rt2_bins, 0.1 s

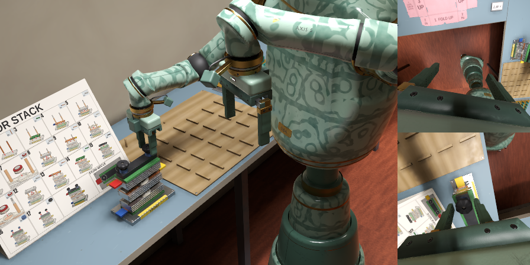R 454 -276 183, 1 0 -100, -24 97 0, 47. L 427 255 527, 0 0 -100, 0 -100 0, 110. Base. Camera 880 987 1068, -36 -76 -54, -88 47 -8

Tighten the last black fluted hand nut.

0 128 128 128 128 128 168 147 128 128 128 128 128 128 0 128 128 128
